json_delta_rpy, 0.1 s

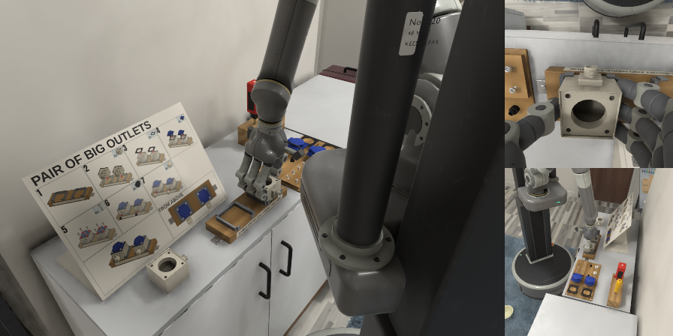R 439 227 68, 5 5 -100, -70 71 0, 59, tips 0 -42 175, 30 41 178, 0 41 177, -30 41 178. Base. Camera -335 336 674, 81 -8 -58, -10 -99 -1

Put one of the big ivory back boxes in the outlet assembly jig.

{"arm": {"grip": 0.43, "thumb": {"thumb_x": 0.0, "thumb_y": -1.6, "thumb_z": 0.2}, "index": {"index_x": 0.0, "index_y": 1.6, "index_z": 0.1}, "middle": {"middle_x": 0.0, "middle_y": 1.6, "middle_z": 0.1}, "ring": {"ring_x": 0.0, "ring_y": 1.6, "ring_z": 0.1}}}
